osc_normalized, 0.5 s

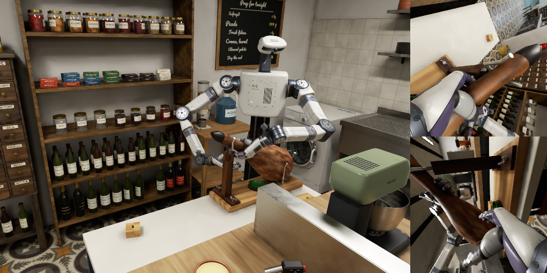R 386 -114 165, -16 81 57, 77 46 -44, 96, tips 15 -12 123, 21 105 125, 4 106 125, -13 107 122, -28 104 102. L 556 -98 290, -40 -91 -13, -68 20 71, 37, tips 17 -20 124, 21 -71 125, 4 -72 125, -12 -68 121, -27 -73 109. Base. Camera 1926 56 841, -92 -21 -34, -23 97 3

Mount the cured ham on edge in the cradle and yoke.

[0.000, 0.000, 0.000, 0.000, 0.000, 0.000, -1.00, 0.000, 0.000, 0.000, 0.000, 0.000, 0.000, 0.000, 0.000, 0.000, 0.000, 0.000, 0.000, 0.000, 0.000, 0.000, 0.007, 0.030, -0.016, 0.034, -0.018, -0.008, -0.48, -0.006, 0.105, -0.004, 0.000, -0.086, -0.001, 0.000, -0.081, -0.001, 0.000, -0.100, -0.003, 0.002, -0.088, -0.006, 0.000, 0.000, 0.000]
